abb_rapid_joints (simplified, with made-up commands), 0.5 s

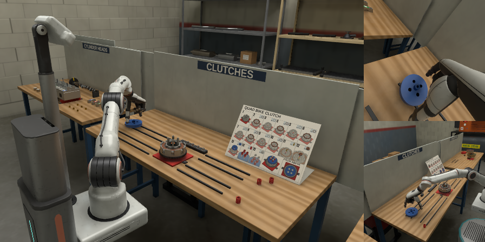R joints -53 52 45 -40 63 22, 602 640 70, -1 -2 -100, 92 39 -2, 94, tips 21 -12 176, 21 145 177, 9 62 106, -14 57 94, -31 56 84. Torso joints 389. Base. Camera -380 -932 755, 62 69 -36, 75 -66 2
MoveAbsJ [-53.1,52.1,44.8,-39.5,62.8,21.8], v10, fine, tool0;
g_MoveTo 93.9;
Set_thumb [21.3,-12.0,176.1];
Set_index [21.1,144.9,177.1];
Set_middle [9.2,61.6,105.7];
Set_ring [-14.3,56.6,93.9];
Set_little [-30.6,55.7,84.3];
Set_torso [388.7];
Set_base [0.0,0.0,0.0];

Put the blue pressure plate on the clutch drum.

MoveAbsJ [-53.6,57.4,36.0,-39.5,65.7,19.3], v80, fine, tool0;
Set_index [21.0,144.7,177.1];
Set_ring [-14.4,56.6,93.2];
Set_little [-30.2,55.7,84.3];
Set_base [0.0,0.2,0.0];
